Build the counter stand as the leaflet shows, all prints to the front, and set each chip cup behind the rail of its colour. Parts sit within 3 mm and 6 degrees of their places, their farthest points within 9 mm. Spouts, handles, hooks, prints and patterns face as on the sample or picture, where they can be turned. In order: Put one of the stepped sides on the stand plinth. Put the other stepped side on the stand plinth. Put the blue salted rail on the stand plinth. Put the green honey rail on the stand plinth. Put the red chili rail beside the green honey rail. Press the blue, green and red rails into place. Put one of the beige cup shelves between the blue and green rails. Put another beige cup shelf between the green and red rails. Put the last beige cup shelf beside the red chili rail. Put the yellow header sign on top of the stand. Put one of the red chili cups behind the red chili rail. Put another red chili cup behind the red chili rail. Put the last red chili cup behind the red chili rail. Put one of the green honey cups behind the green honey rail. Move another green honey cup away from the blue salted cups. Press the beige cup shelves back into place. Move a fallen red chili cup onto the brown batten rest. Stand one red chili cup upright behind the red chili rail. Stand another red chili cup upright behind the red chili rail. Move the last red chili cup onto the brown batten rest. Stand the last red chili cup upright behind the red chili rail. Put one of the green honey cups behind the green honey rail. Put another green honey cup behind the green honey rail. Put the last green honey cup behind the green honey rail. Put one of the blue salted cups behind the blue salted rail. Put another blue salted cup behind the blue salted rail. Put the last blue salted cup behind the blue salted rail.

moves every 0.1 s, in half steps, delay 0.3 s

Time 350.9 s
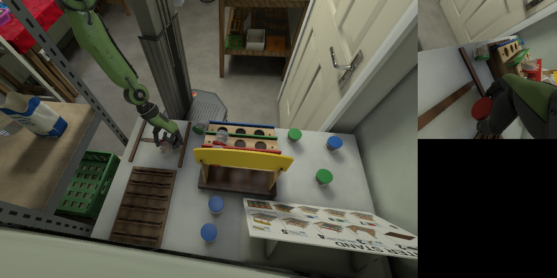C558 R449665350483588456598521504045t515516624i524576625m506577625r490542556e412556401

R493506503503498488500
Rt500512498m500494498r500501500
hold
hold
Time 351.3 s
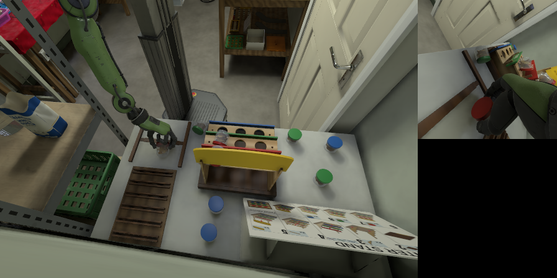C558 R446668351495592461599509507045t515516624i524576625m506577625r490542556e410562405

hold
hold
R499506502499500497500
R499512502496502495500
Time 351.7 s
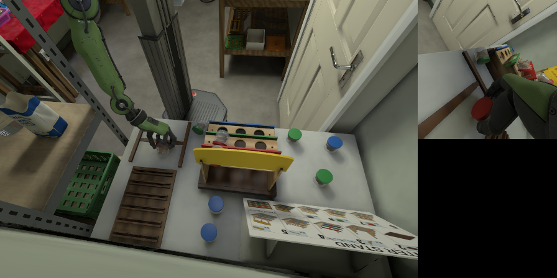C558 R446668351496592461599507507045t515516624i524576625m506576625r490543556e410563406

R498516503496502495500
R501514503496502495500
R501514503498504496500
R502512501497504498500
R502510501498504499500
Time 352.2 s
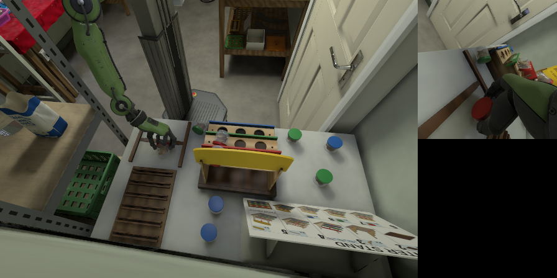C558 R446670352499591459600504506045t515516624i524576625m506576625r490543556e409567408

R502508501498504499500
hold
R499502502
hold
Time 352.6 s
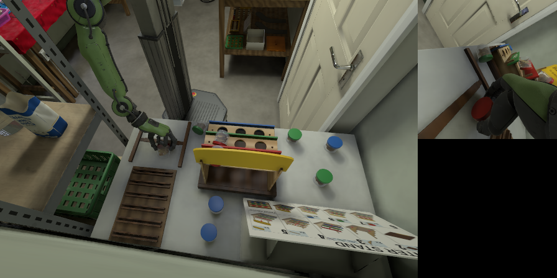C558 R446673352499591458600502503045t515516624i524576625m506576625r490543556e410570410

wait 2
Rt501506500i500497500m500497500
Rt500500501i500499500m500499500
Rt500499500i500501500m500501500
Rt500498500i500503500m500503500
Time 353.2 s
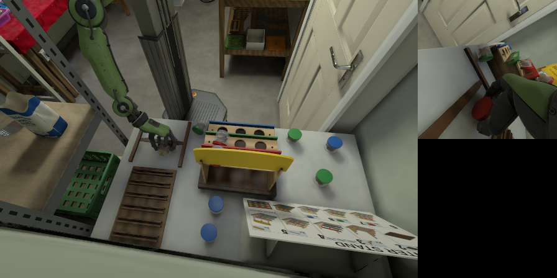C558 R446673352499590457600502503046t514516624i524576625m506576625r490543556e410570410

Rt500497499i500504500m500504500
R500500500t500497500i500504500m500504500
Ri500503500r500499503
Ri500502500r500499505
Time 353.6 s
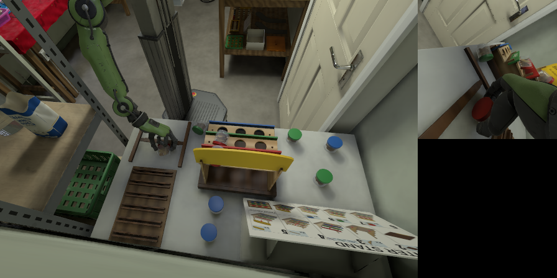C558 R446673352499590457600502502051t514513624i524579626m506579625r490543556e410570410

R501494503502498501500t501500500r500499505
R500484504506496502500r500499505
R500476507509496504500r500499505
R502470511513494506500r500499504
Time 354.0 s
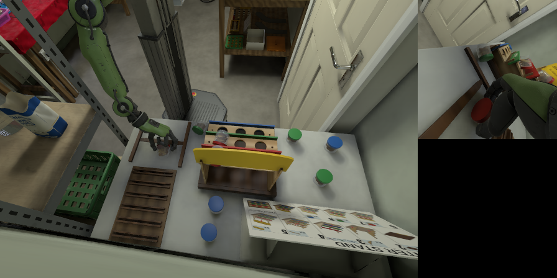C558 R446673352499591458600502503056t514511624i524582626m506582625r490542561e410570410

R502472511515498507500
R503480507513506506500
R505490503510514507500
R506494502510520507500
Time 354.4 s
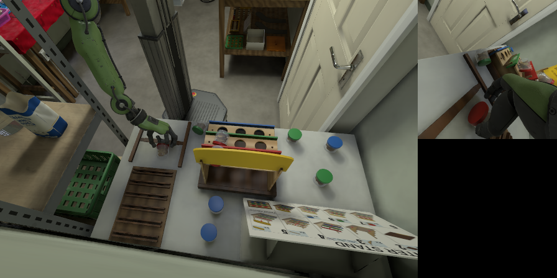C558 R446668354497594465600506506056t515511624i524582626m506582625r490541566e409561405

R507496500507526507500
R507496500506528509500
R507496500505528508500
R507496500504528505500
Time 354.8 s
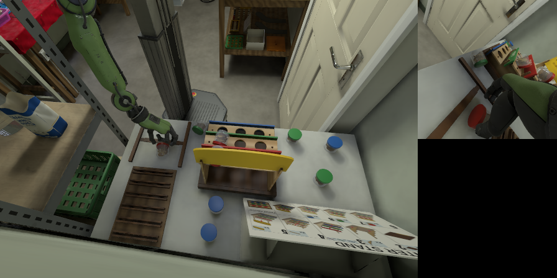C558 R447666355488596473599510493056t515511624i524582626m506582625r490540566e411557402

R508496498502530504500
R508496498500532504500
R508496498498532503500
R507496500496532502500
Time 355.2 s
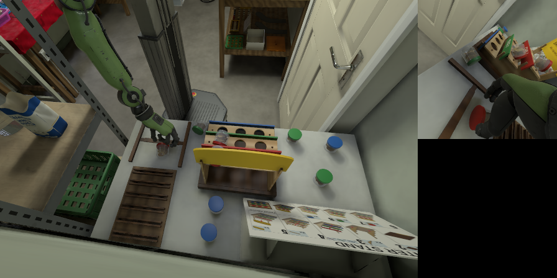C558 R448666355479596479595515473056t515511624i524582626m506582625r490540566e412554400

R507496500496534500500
R507494500494536498500
R507494500494536498500
R506494499492536497500
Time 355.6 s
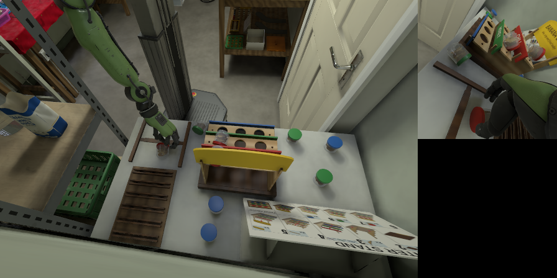C558 R449665354473595483586516451056t515511624i524582626m506582625r490540566e413552399

R506494499491536496500
R506494499489536495500
R503494499490536493500
R500494500490538493500
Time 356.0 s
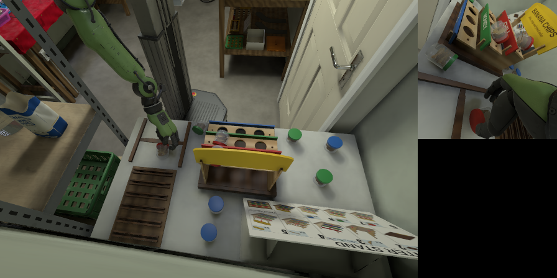C558 R450664354471595486570511429056t515511624i524582626m506582625r490540566e413553399

R500494500488538492500
R501496498488536492500
R501496498489536491500
R500496500489536491500
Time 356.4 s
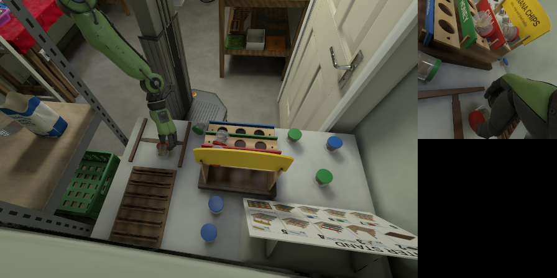C558 R451662354471595486549502413056t515511624i524582626m506582625r490540566e412557401

R499496502488538492500
R500496500488536492500
R498496499489536491500
R497496498489536491500
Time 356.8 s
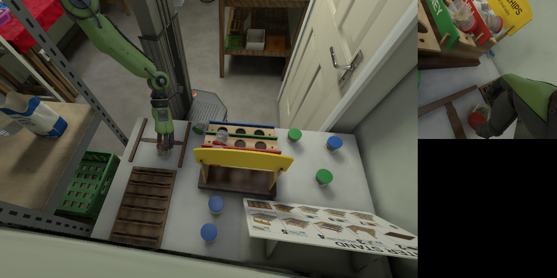C558 R451662354474595486524492403056t515511624i524582626m506582625r490540566e411562405

R497498501489538491500
R497498501489538491500
R497498501489536491500
R496498500489536491500
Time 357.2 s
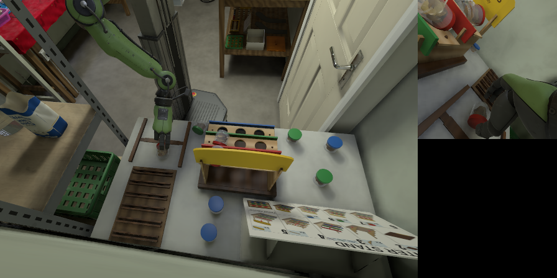C558 R450661354476596485496483401056t515511624i524582626m506582625r490540566e412569408

R496500500489536491500
R497500501488538492500
R497500501488538492500
R497500501487536491500
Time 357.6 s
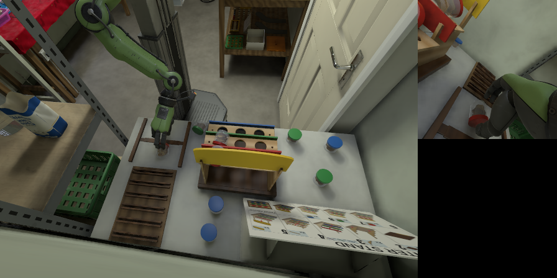C558 R450661354479596483470477408056t515511624i524582626m506582625r490540566e414575411

R497502501487536491500
R497504501487536491500
R497504501487536491500
R499504502487536491500
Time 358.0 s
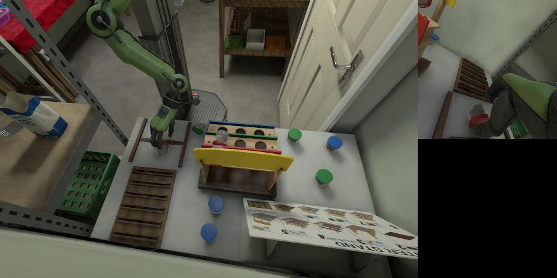C558 R449662354480596480445472422056t515511624i524582626m506582625r490540566e418581413

R498506503487536491500
R498506503485536493500
R499506502487534494500
R500506500487534494500
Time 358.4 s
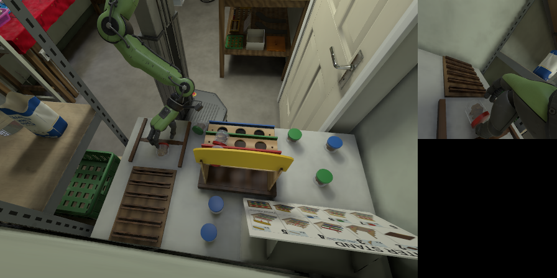C558 R449663354480595476425470442056t515511624i524582626m506582625r490540566e424587415

R499506502485534493500
R499504502484532495500
R499506502486530496500
R499506502486528496500
